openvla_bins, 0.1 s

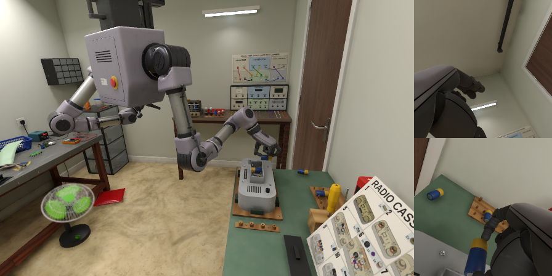R 277 90 965, 4 94 35, 94 8 -33, 27, tips 15 17 109, 23 75 110, 5 45 62, -12 42 56, -28 40 51. L -295 -241 1264, 76 -10 64, -4 98 20, 96, tips 15 12 123, 26 -105 124, 5 -106 125, -16 -106 122, -40 -102 103. Base. Camera 590, -4 -93 -35

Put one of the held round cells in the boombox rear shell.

118 128 132 128 128 128 32 128 128 128 128 128 128 128 128 128 128 128 128 128 128 128 128 128 128 128 128 128 255 128 128 128 128 128 128 128 128 128 128 128 128 128 128 128 128 128 128
